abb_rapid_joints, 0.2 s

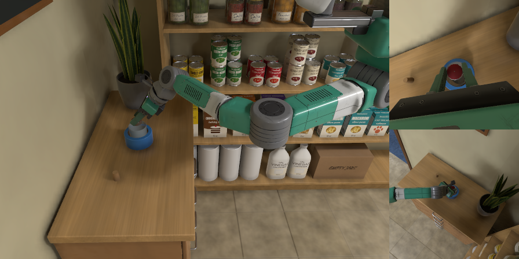R joints -30 85 88 81 -54 -61 131, 717 -128 108, 66 -12 -74, -17 -98 0, 36. Torso joints 312. Base. Camera 525 720 696, -2 -80 -60, -100 3 -1
MoveAbsJ [-29.7,84.7,88.3,81.1,-54.1,-60.7,130.8], vmax, fine, tool0;
g_MoveTo 36.3;
Set_torso [311.9];
Set_base [0.0,0.0,0.0];

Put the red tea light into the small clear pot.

MoveAbsJ [-29.6,83.8,88.7,80.9,-53.3,-60.1,130.6], vmax, fine, tool0;
g_MoveTo 31.5;
Set_base [-0.1,0.0,0.0];
